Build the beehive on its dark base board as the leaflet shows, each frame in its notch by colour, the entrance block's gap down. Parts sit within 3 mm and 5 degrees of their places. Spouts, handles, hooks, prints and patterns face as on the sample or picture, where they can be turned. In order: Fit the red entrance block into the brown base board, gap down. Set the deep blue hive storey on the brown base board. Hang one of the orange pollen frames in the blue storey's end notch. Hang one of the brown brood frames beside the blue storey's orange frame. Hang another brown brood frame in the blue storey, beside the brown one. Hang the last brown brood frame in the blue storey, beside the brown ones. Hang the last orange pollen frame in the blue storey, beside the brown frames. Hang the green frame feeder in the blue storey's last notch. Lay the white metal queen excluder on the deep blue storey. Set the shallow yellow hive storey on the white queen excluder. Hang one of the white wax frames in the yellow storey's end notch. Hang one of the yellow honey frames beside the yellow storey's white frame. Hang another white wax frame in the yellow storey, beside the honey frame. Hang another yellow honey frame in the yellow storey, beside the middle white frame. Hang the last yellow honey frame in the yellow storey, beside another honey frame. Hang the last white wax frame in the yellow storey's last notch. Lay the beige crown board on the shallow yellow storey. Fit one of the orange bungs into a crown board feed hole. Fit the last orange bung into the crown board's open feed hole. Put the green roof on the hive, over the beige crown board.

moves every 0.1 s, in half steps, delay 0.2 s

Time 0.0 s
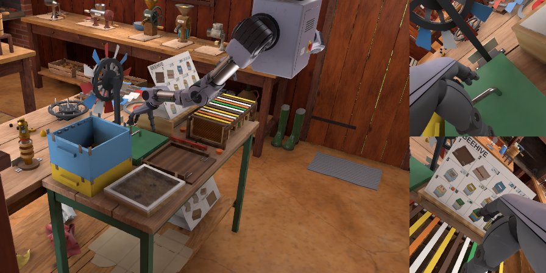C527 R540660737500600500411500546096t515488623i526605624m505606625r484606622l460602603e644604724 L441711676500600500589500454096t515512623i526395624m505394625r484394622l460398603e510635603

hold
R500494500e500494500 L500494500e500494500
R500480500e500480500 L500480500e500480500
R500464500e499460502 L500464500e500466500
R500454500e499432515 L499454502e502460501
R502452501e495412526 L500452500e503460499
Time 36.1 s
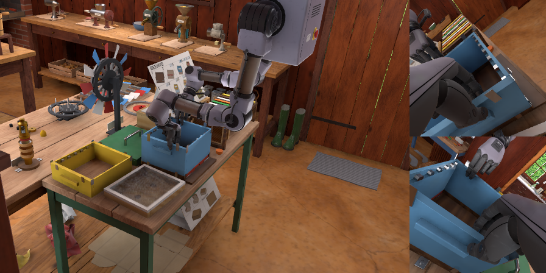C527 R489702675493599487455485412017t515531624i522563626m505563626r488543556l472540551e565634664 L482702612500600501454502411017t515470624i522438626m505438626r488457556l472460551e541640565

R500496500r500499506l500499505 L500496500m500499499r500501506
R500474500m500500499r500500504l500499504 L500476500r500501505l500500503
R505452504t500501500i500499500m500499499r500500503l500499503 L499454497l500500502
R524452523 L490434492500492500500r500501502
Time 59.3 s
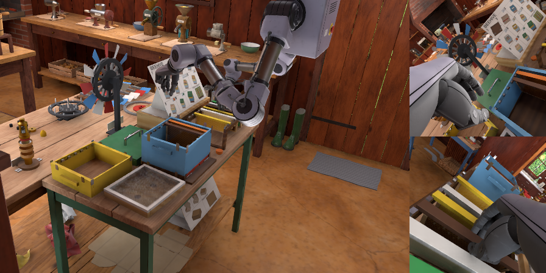C527 R543708741495599490454489412012t515533624i522561625m505561625r489540563l473537557e607633718 L475640615495600508555510417023t515472624i522434625m505434625r489460566l473462559e547624541

R500406500r500500497l500500498
R501398498
R499400497m500485493r500501497l500501498
R485408484498504499500
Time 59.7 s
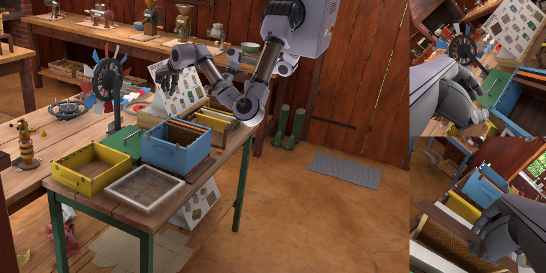C527 R543691741495599491454489412012t515534624i522561625m505561625r489540560l473537554e614634719 L475640615495600508555510417023t515472624i522434625m505434625r489460566l473462559e547624541

R467420467498508499500
R451442446498512499500r500501499l500501498
R441460434500516500500
R433466425499518502500
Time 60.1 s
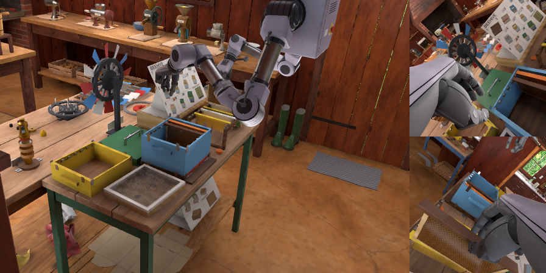C527 R538672736495599491451489414012t515533624i522561625m505561625r488541557l473538553e617633720 L475640615495600508555510417023t515472624i522434625m505434625r489460566l473462559e547624541

R433468427499518502500m500486493r500501499l500501499
R437470433500518500500
R440468436500516500500
R454476450500512500500
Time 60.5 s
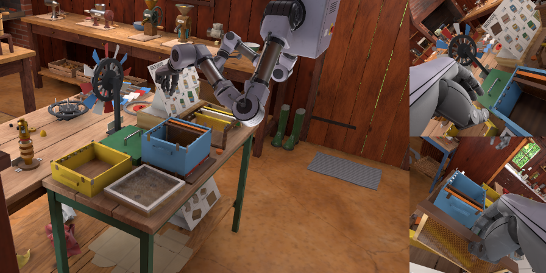C527 R524665720493599492439489421012t515533624i522561625m505560625r488542556l472540551e606637705 L475640615495600508555510417023t515472624i522434625m505434625r489460566l473462559e547624541

R468482465500508500500
R481490481
R496498494499502502500
R500500500
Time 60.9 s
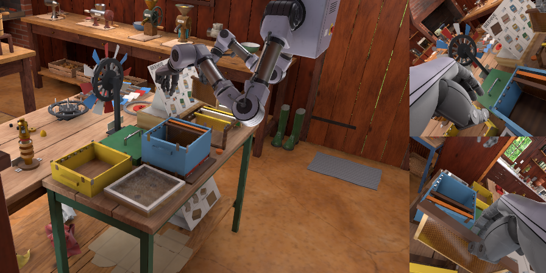C527 R514660710492599492433489426012t515533624i522561625m505560625r488542556l472540551e595636690 L475640615495600508555510417023t515472624i522434625m505434625r489460566l473462559e547624541

R500500500500500500500
hold
B500501501
B499509509
